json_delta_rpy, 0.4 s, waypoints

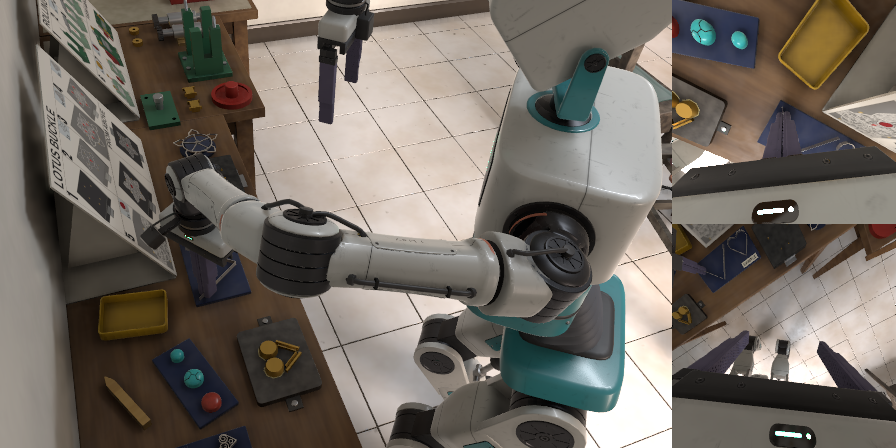R 429 -98 270, 0 0 -100, 0 -100 0, 128. L 556 207 20, 0 0 -100, 98 -22 0, 0. Base. Camera 162 808 897, 19 -68 -71, -94 -32 6

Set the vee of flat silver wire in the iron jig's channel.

{"right": {"position": {"x": 0.0, "y": -0.1, "z": -0.1}}, "left": {"position": {"x": -15.4, "y": 11.7, "z": 22.5}, "rotation": {"roll": -0.1, "pitch": -0.1, "yaw": 0.0}}}
